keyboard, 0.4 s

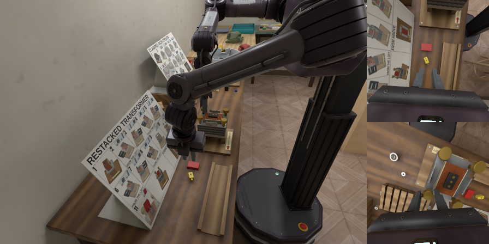R 63 478 794, 0 100 0, 16 0 -99, 34. L -8 487 497, 7 96 25, 96 0 -27, 20. Base. Camera 629, -3 57 82, 100 6 0

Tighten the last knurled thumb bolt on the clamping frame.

R> a3 r26 s10 q45
